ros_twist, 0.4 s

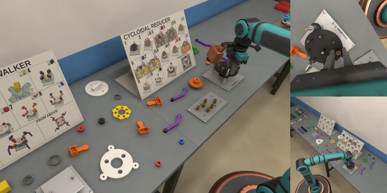R 579 -46 81, 0 0 -100, -98 19 0, 23. Base. Camera -38 772 741, 63 -36 -69, -43 -90 7

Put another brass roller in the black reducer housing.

twist: {linear: {x: -0.001, y: -0.001, z: 0.019}, angular: {x: 0.00, y: 0.00, z: 0.00}}
gripper: {position: 0.028}
cmd_vel: {linear: {x: 0.000, y: 0.000}, angular: {z: 0.000}}
